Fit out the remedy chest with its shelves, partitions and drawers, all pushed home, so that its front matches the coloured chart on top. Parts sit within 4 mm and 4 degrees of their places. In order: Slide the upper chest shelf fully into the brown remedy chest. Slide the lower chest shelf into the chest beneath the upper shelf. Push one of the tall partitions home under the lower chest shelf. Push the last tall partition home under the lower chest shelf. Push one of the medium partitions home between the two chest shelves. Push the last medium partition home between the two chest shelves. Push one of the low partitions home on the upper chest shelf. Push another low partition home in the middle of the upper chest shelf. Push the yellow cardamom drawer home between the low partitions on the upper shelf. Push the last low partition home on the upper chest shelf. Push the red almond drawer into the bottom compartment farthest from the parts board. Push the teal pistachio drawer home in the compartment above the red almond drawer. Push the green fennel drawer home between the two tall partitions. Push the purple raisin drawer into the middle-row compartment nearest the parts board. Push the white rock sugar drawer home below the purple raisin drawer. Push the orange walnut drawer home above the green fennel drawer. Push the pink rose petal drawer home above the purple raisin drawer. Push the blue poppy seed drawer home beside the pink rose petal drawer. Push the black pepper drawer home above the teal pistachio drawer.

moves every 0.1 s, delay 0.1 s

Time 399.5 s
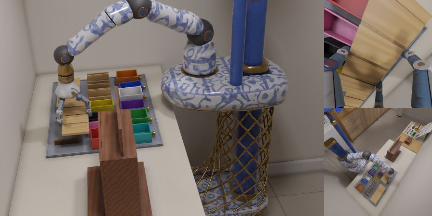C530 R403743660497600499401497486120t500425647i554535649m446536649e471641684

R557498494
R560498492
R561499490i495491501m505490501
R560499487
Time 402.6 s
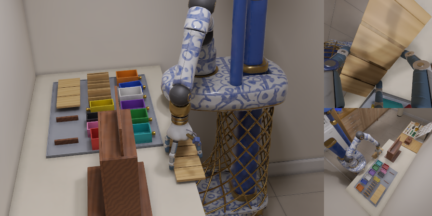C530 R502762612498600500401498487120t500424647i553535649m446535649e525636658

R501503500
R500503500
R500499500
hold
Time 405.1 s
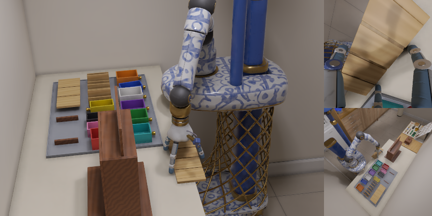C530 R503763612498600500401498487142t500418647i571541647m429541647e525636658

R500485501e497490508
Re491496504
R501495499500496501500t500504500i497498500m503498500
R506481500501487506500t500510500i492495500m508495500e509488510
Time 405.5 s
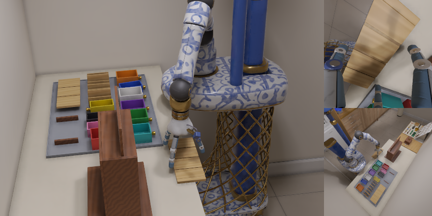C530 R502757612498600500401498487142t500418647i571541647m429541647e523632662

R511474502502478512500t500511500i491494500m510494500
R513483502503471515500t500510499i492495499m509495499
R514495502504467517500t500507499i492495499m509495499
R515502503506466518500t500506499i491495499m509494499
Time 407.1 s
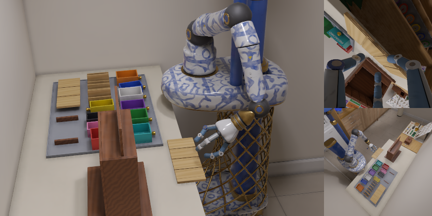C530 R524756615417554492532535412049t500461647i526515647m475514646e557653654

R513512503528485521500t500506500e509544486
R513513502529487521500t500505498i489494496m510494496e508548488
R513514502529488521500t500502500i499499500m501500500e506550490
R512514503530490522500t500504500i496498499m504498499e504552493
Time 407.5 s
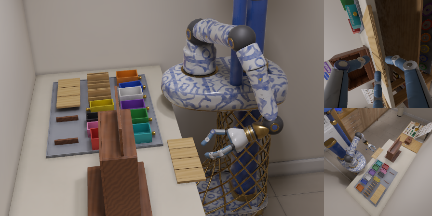C530 R530761616405531491531578445034t500470646i520512645m480511645e560673648

R509514503530492522500t500511497i490494495m510494495e502555495
R502515501530494521500t500501500i503502501m497502501
R492513500526496518500t500499501i505503502m495503502e501538502
R484508498515497511500e500519501
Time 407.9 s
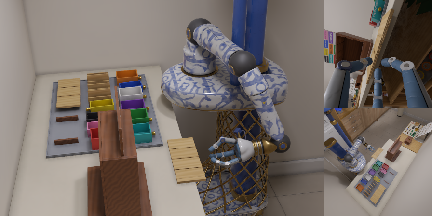C530 R532766616401506490507599490025t500476645i517510644m484510644e561694648

R481503497506498505500t500499501e501502501
R489500499
R497500500
R499500500
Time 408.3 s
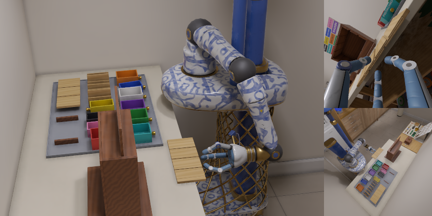C530 R527767615401500488500600500037t500473646i523513647m478513646e561695648

hold
R498500500
R494500498499500500500
R489499496t500504500i496498500m503498500
R484499496t500505500i496497500m504498500e499495499
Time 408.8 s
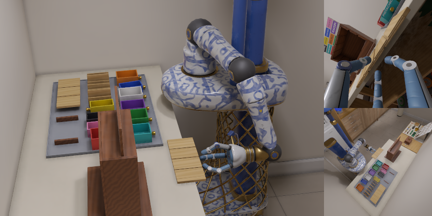C530 R525767615401500488500600499037t500474646i523513647m478513646e559695647

R482499497i495497500m504498500e502495500
R486499498t500505500i495497500m504498500e503495501
R490499499t500505500i495497500m504497500e502498500
R493499499t500505500i495497500m504497500
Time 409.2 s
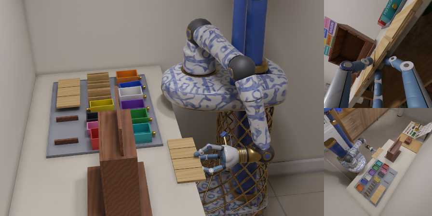C530 R518767614401500488500600499025t500480646i517510647m482511647e560693647

R496499499t500505500i495497500m504497500
R498499500t500499500i495497500m504498500
Rt500499500i495497500m504498500
Ri495497500m504498500
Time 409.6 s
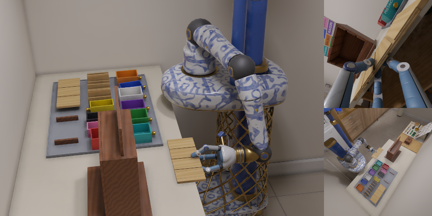C530 R516767614401500488500600499015t500482647i512507647m486508647e560692647

Ri494497499m504497500
Ri494496499m505497500
Ri494496499m505497500
Rt500503499i497497498m503498498
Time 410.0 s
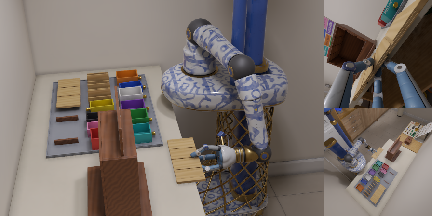C530 R516767614401500488500600499010t500481647i507505647m491506647e560692647

Rt500512495i488492491m512493492
Rt500520489i479487482m520488483
Rt500523487i475484478m524485480
R500497500i477484480
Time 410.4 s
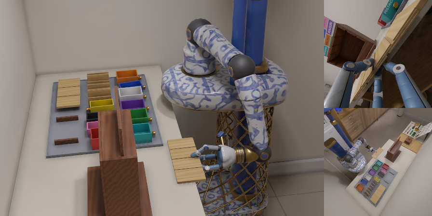C530 R516767614401500488500600499004t500484646i505504646m494504645e560692647

R499489497i477484480m523486481
R496480492i476485479
R492475484
R487471475
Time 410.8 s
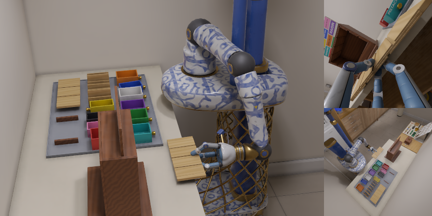C530 R515761611401500488500600499003t500484646i504504645m494504645e558686646

R483464466500500501500
R480459460
R480458459500499501500
R480458459
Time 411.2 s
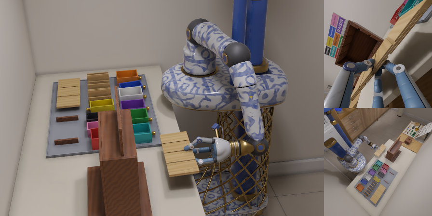C530 R507745596401500488500600500003t500484646i504504645m494504645e552676645

R480459459
R480461461
R483467468
R486476476500498501500
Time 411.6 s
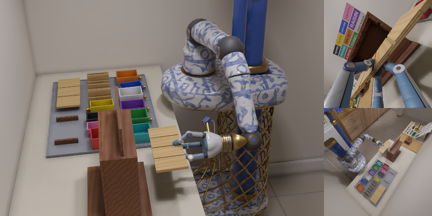C530 R497727579401499488499600500003t500484646i504504645m494504645e546672644

R485485485
R485493491
R491497496
hold
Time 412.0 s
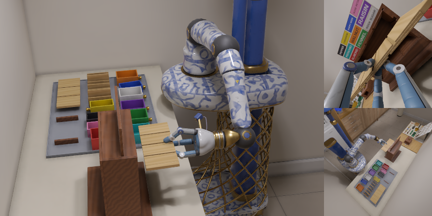C530 R491722573401499487499600500003t500484646i504504645m494504645e543671644

hold
hold
R499500500501500501500
R496499500
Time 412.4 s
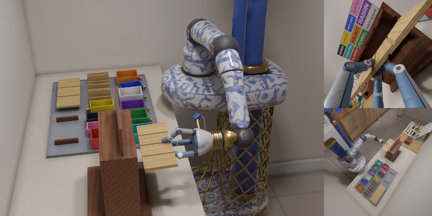C530 R491722573401498487498600501003t500484646i504504645m494504645e543672644

R494499500502501502500
R494499499502501502500
R495500499502500502500
R495499499501500502500
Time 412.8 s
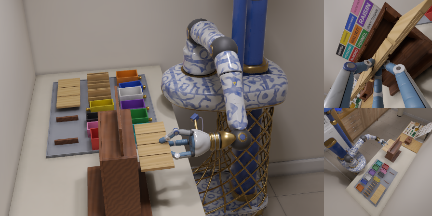C530 R488722573401496487496600504003t500484646i504504645m494504645e542673643

R495499499
R495499500500500501500
R494499500
R494499499
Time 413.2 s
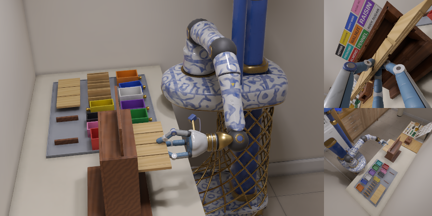C530 R486721572401495487494600504003t500484646i504504645m494504645e541673643

R494500499
R494500500
R494499500
R495499500
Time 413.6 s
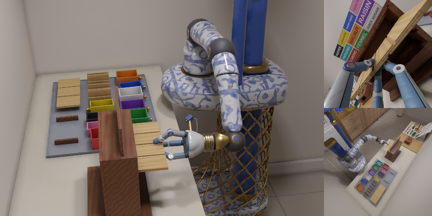C530 R483721572401495487494600504003t500485646i504504645m494504645e540674643

R495499500
R494499500
hold
hold
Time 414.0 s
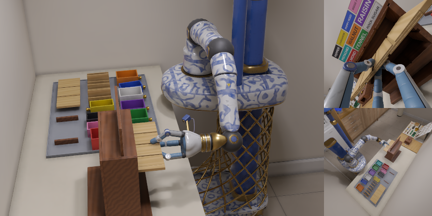C530 R481721572401495487494600504003t500485646i504504645m494504645e539673643

hold
hold
R493499499
R486499498
